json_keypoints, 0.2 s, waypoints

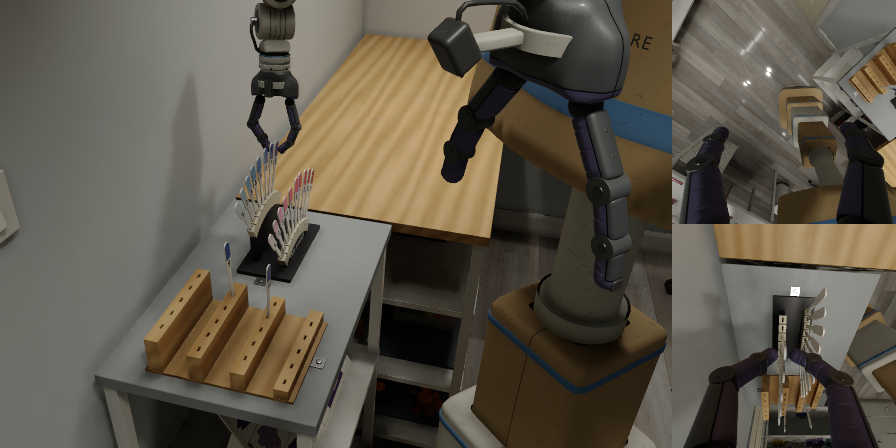R 184 -626 193, 11 16 -98, -72 70 3, 13, tips 0 -15 146, 0 14 146. L 369 178 536, 0 0 -100, 0 -100 0, 126, tips 0 75 146, 0 -74 147. Base. Camera 672 441 770, -43 -72 -54, -87 50 2
{"right": {"points": [171.7, -644.9, 310.8, 196.1, -637.7, 192.4, 172.8, -614.9, 193.5], "thumb": [0.0, -15.2, 145.6], "index": [0.0, 14.0, 146.1]}, "left": {"points": [368.7, 177.6, 656.2, 368.5, 104.7, 536.1, 368.5, 250.8, 536.4], "thumb": [0.0, 74.5, 146.0], "index": [0.0, -74.0, 146.6]}, "base": [0.0, 0.0, 0.000]}

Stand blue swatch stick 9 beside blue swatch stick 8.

{"right": {"points": [169.3, -647.8, 325.1, 195.9, -642.6, 206.6, 168.2, -615.6, 207.9], "thumb": [0.0, -18.2, 145.5], "index": [0.0, 17.5, 146.1]}, "left": {"points": [368.7, 177.6, 656.3, 368.6, 104.6, 536.3, 368.5, 250.7, 536.3]}, "base": [0.0, -0.1, 0.000]}
